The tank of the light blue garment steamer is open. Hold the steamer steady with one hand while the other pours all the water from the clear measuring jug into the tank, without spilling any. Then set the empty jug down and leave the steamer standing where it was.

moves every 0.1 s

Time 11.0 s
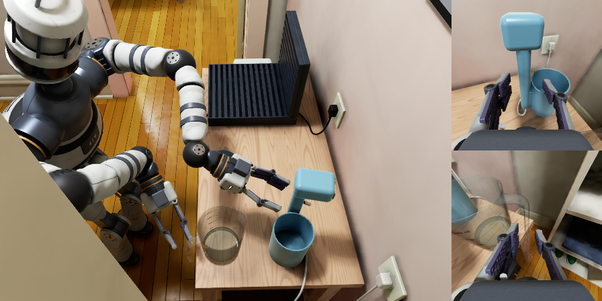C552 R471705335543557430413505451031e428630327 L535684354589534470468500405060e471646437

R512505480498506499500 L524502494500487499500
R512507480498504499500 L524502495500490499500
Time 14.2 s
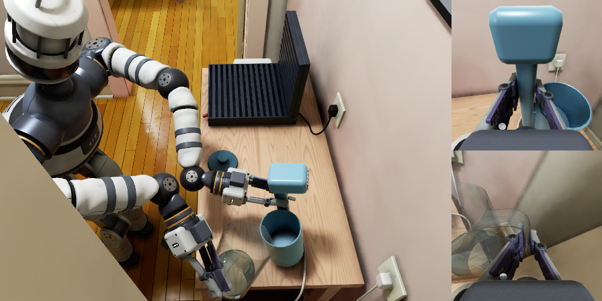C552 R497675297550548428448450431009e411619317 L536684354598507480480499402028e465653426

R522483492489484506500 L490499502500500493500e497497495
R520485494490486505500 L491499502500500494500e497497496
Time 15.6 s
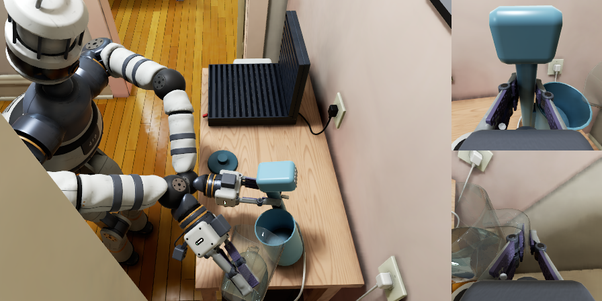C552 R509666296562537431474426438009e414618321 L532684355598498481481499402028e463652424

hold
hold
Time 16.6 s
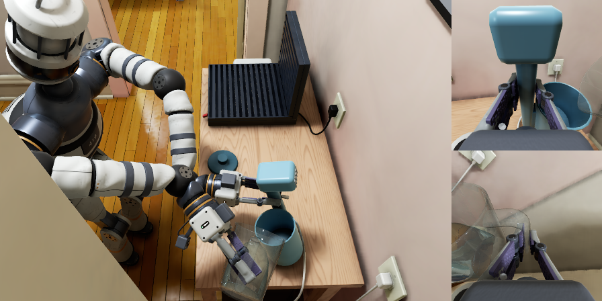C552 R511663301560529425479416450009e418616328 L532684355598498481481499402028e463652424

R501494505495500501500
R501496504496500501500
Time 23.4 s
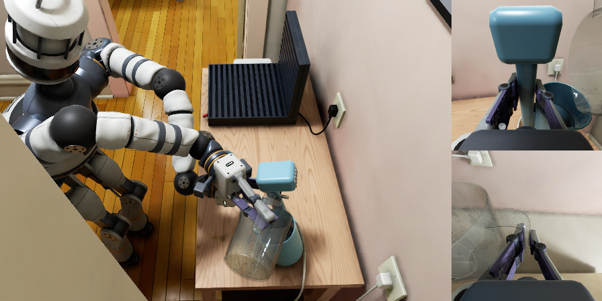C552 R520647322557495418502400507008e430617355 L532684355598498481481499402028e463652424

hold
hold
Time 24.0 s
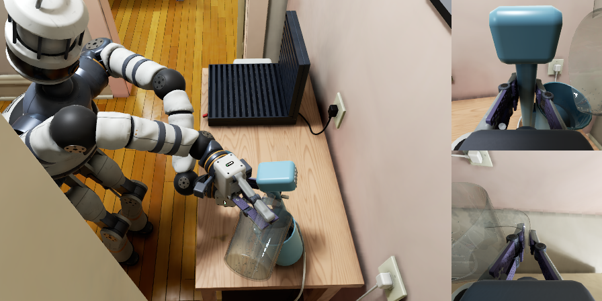C552 R520647322557495418502400507008e430617355 L532684355598498481481499402028e463652424

hold
hold
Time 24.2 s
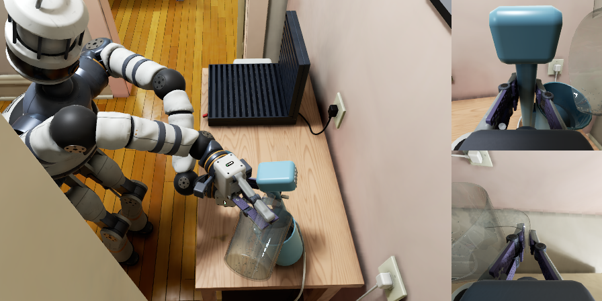C552 R520647322557495418502400507008e430617355 L532684355598498481481499402028e463652424

R497503493505500499500
R493507485510500497500
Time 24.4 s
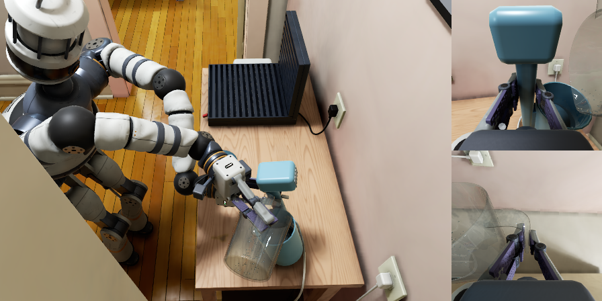C552 R519648321557498418500400503008e430617354 L532684355598498481481499402028e463652424

R490512476516500494500e491495473
R489515471520500492500e489496466
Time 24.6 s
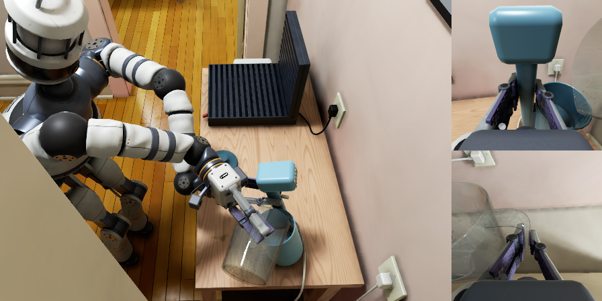C552 R517651315557505418495401490008e428616349 L532684355598498481481499402028e463652424

R487520467524500491500
R486524468525500491500
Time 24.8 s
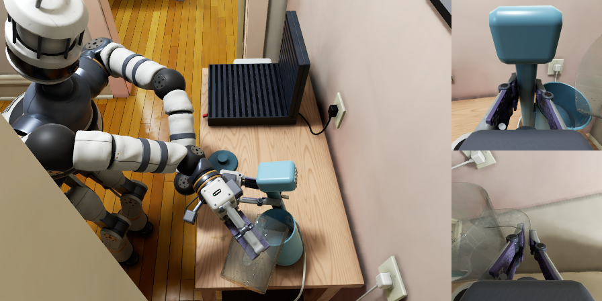C552 R514656309558515420488405473008e424615341 L532684355598498481481499402028e463652424

R484522472523502492500
R482517477520503493500 L500500500
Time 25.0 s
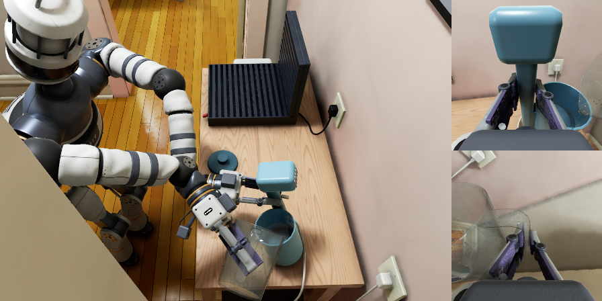C552 R511660303559524423482411458008e420615333 L532684355598498481481499402028e463652424

R479515485519506492500 L501500500501500501500
R475518492519510491500 L502500500502500502500
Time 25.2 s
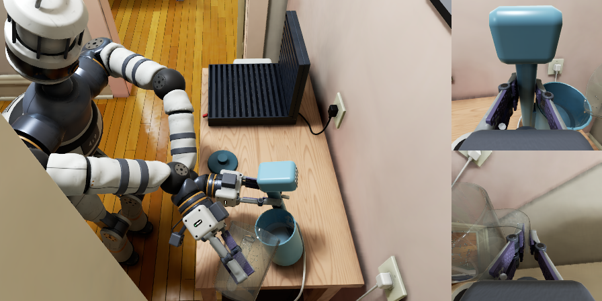C552 R506664300557531424474419447008e417614328 L532684355598499481481499402028e463652424

R473520498519513491500e492504485 L505499499502500503500
R473521500518514491500e494506486 L508499499502501505500
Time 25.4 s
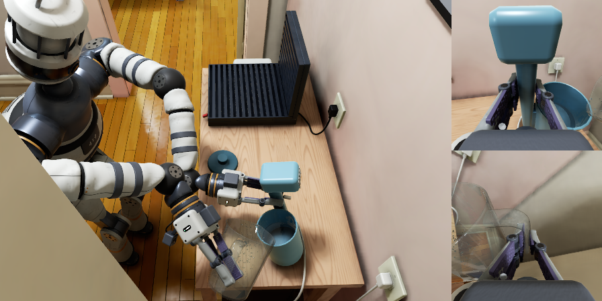C552 R500668300552538423463429440008e414615325 L534684355598502481481499402028e463651424

R474523502518514490500 L510500499503501506500
R475523504517515489500 L511500499503500507500
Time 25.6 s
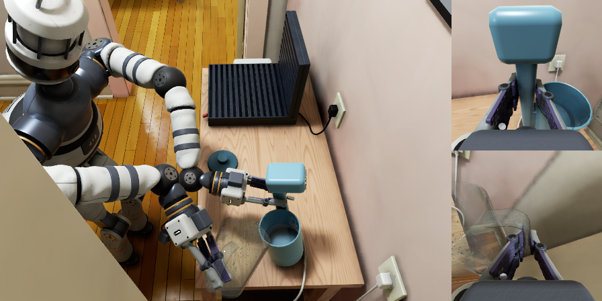C552 R495673301548543424451441436008e413616322 L536684354598508481481500402028e464651425

R476524507516515488500 L512500498503500508500
R478525508515515488500 L512500497503500508500
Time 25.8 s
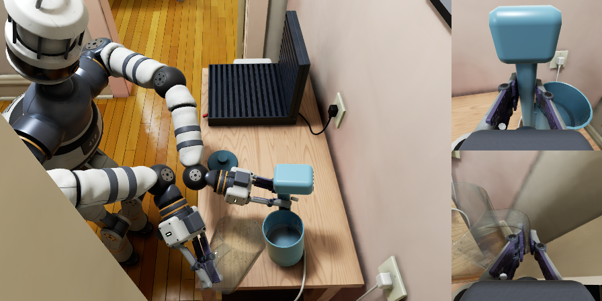C552 R490678303544547424440453436008e412617320 L539684354597515481481500402028e464651425

R480527510515515487500 L512500497503501508500
R482528513515514485500 L512500497502501508500
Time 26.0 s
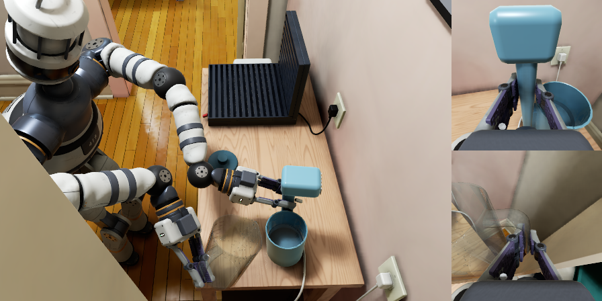C552 R486684305541551424428467439009e413619319 L542684353596522481480501402028e464651424

R485528516514513485500e508515494 L512501498502500507500
R488528518513512485500 L511501498501500506500
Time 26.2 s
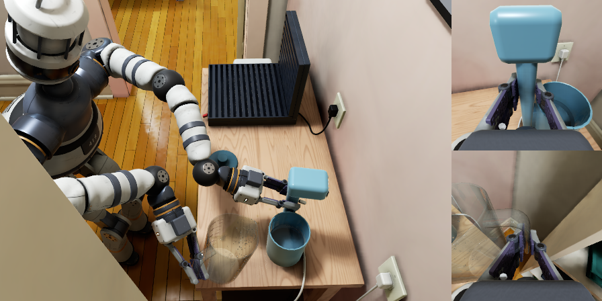C552 R483690309540553426420481443009e414622317 L544685353594529482481501402028e463652423

R490529520511511486500 L510500498501500505500
R491528522509509487500 L507500499501500503500
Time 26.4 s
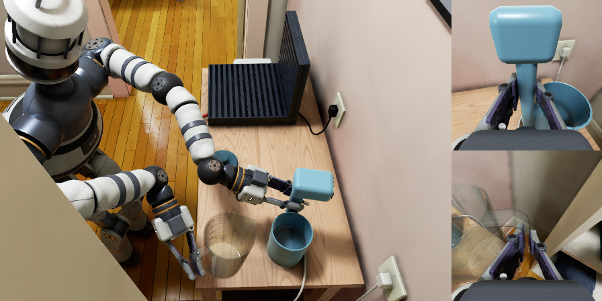C552 R481696313540554426414493449009e417625318 L546685352593532482480501402028e462653422

R491525522507507490500 L504500499501500502500
R492523521505504493500
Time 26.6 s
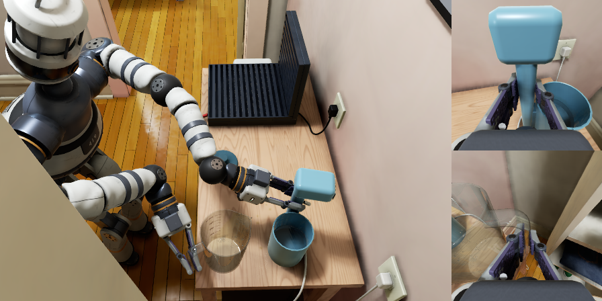C552 R479701318541554427412501452009e421628319 L547685352592533482480501402028e462654421

R494519518503502496500 L501501500
R495517514
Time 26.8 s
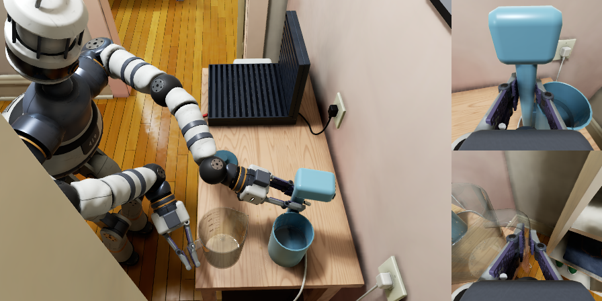C552 R478705321541554427412504454009e424630321 L547685352593533481480501402028e462654421

R497514509
R499511505
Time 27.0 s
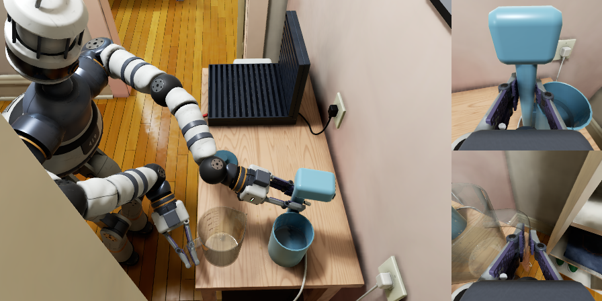C552 R478708323541554427412504454009e426632322 L547685352593533481480501402028e462654421

hold
R500501500
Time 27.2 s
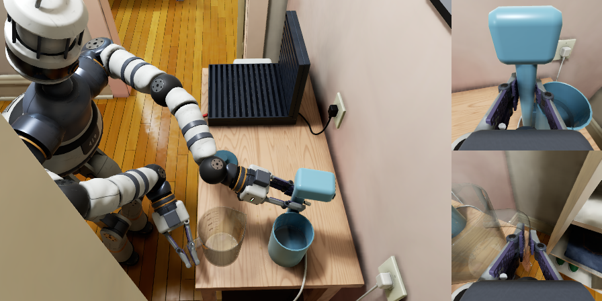C552 R478708323541554427412504454009e427633323 L547685352593533481480501402028e462654421

hold
hold
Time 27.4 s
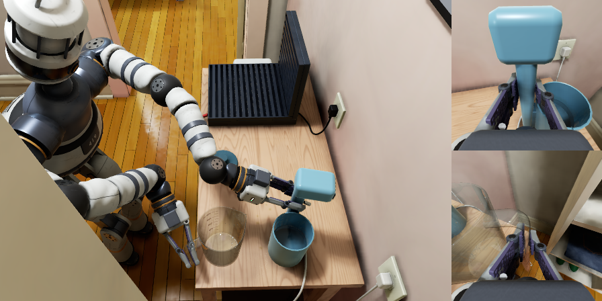C552 R478709323541554427412505453009e427633323 L547685352593533481480501402028e462654421

R500499500
hold
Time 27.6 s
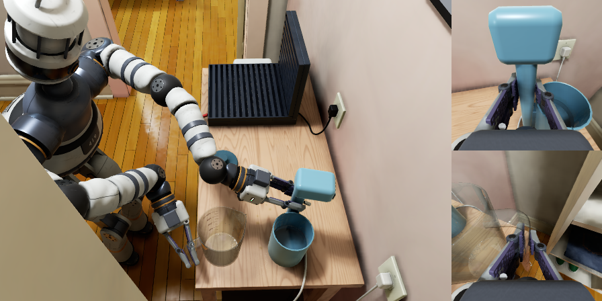C552 R478708323541555427412504453009e426633323 L547685352593533481480501402028e462654421

hold
hold
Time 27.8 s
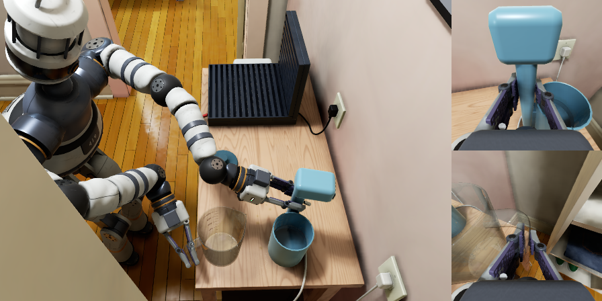C552 R478708323541555427412504453009e426632323 L547685352593533481480501402028e462654421

R501501500500500500522 L501501500500500501532
hold
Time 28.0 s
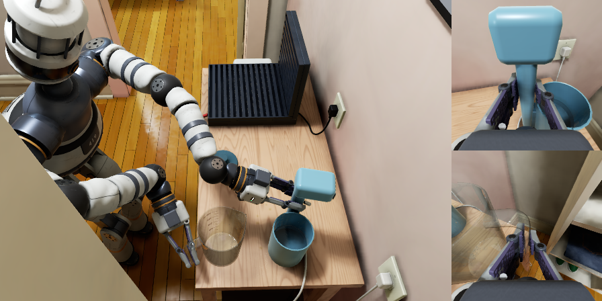C552 R478708323541554427412504453009e427632323 L547685352592533481480501402028e462654421

L500501500501499500500
hold
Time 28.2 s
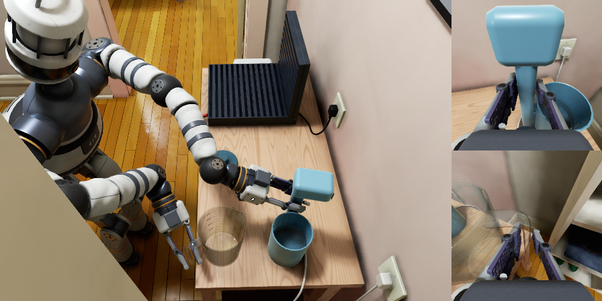C552 R478709323541555427412504453022e427633323 L547685352592533482480501402034e461655421

hold
L500499500
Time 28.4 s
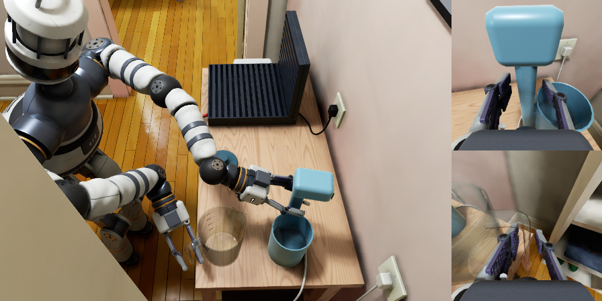C552 R478709323541555427412504453031e427633323 L547685352593533482481502402060e461655420

R498499502 L497499500
R495497506 L490499501
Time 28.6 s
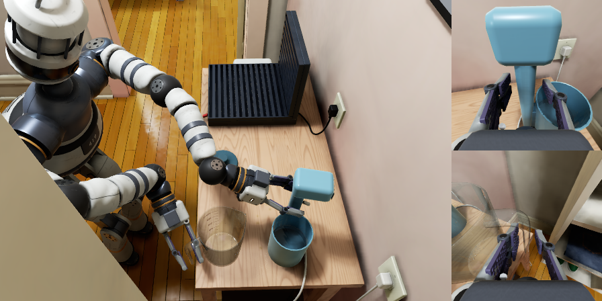C552 R477708324541555427412504453031e427632323 L546685352593533482481502402060e461654421

R491495513 L481497504500502500500
R486492521500499500500 L473494506500506500500
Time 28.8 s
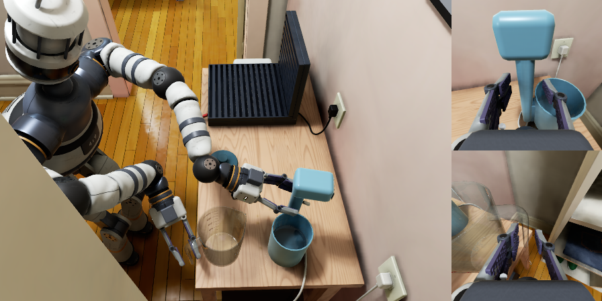C552 R475707327541555427412504453031e427632324 L541684353592533480478502402060e463650424

R483488526500497500500 L468492509499510501500
R481485526500493500500 L467488512499512501500e513467540
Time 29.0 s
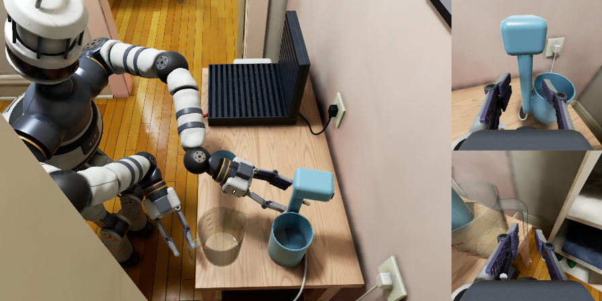C552 R472705331543555428413504451031e427629326 L536683354591533475473501404060e466643430

R481483522500491501500 L471486514500512501500
R483484516500491501500 L479485514500511501500
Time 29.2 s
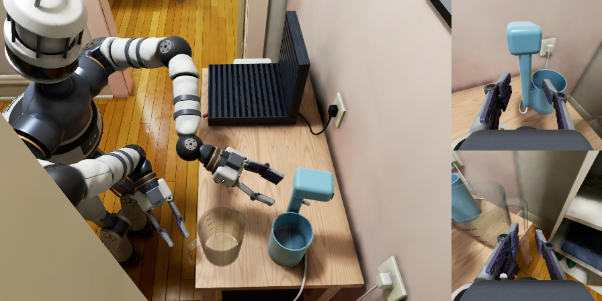C552 R468701337548555432417504444031e426626327 L529679358588533465463501407060e468637439

R487487508500493500500 L487489511500508501500
R493493503e494497496 L494493506
